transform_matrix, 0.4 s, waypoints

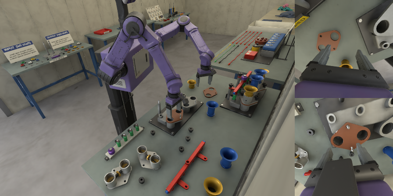R 387 -133 120, 0 0 -100, 32 95 0, 78. L 479 248 111, -1 0 -100, -82 -57 1, 80. Base. Camera 634 -841 781, -41 70 -59, 89 44 -10
right matrix: -0.948 0.318 0.005 0.387 0.318 0.948 0.001 -0.133 -0.004 0.002 -1.000 0.120; gripper: 0.078
left matrix: 0.570 -0.822 -0.008 0.479 -0.822 -0.570 -0.003 0.248 -0.002 0.008 -1.000 0.111; gripper: 0.080
base: 0.000 0.000 0.000

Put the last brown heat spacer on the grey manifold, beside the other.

right matrix: -0.889 0.457 0.001 0.408 0.457 0.889 -0.003 -0.223 -0.002 -0.002 -1.000 0.141
left matrix: 0.988 -0.155 0.003 0.525 -0.155 -0.988 0.000 0.303 0.003 0.000 -1.000 0.063
